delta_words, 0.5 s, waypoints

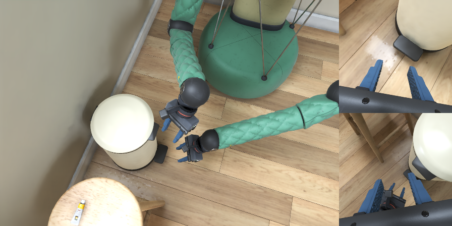R 1 870 299, -35 88 -32, -68 0 73, 47. L 45 1179 305, -59 81 -7, -12 0 99, 48. Camera 1314, 0 92 40, 100 0 0

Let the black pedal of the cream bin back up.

done
